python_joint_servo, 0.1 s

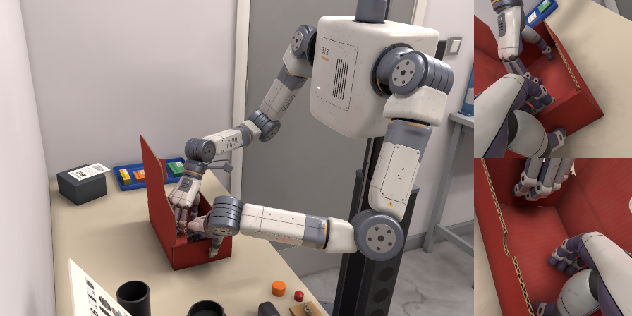R joints 11 26 -31 98 38 -58 -17, 484 -120 18, 1 0 -100, 70 72 0, 53, tips 15 13 125, 21 80 125, 4 80 125, -13 81 122, -28 83 109. L joints 18 17 -31 88 61 -72 -61, 468 39 35, 1 -12 -99, -8 99 -12, 18, tips 15 -33 123, 21 -65 124, 5 -66 125, -12 -65 122, -27 -65 109. Torso joints 791. Base. Camera 754 904 710, -34 -84 -41, -93 36 4
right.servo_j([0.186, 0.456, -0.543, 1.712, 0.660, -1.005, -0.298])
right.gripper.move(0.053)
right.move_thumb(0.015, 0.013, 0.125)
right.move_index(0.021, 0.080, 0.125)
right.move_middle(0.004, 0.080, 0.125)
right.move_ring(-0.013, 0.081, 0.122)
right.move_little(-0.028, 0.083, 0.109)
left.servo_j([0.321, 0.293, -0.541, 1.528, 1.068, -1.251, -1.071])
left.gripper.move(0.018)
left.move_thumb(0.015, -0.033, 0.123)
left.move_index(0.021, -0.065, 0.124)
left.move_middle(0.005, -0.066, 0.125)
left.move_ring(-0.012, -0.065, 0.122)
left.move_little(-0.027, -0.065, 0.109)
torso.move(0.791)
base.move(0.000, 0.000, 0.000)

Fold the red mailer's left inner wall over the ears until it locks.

right.servo_j([0.179, 0.452, -0.548, 1.681, 0.661, -0.984, -0.313])
right.gripper.move(0.055)
right.move_thumb(0.015, 0.013, 0.124)
right.move_index(0.021, 0.080, 0.126)
right.move_middle(0.003, 0.083, 0.126)
left.servo_j([0.312, 0.296, -0.526, 1.519, 1.094, -1.237, -1.096])
left.gripper.move(0.003)
left.move_thumb(0.018, -0.056, 0.114)
left.move_index(0.021, -0.053, 0.121)
left.move_middle(0.005, -0.058, 0.122)
left.move_ring(-0.012, -0.061, 0.120)
torso.move(0.790)
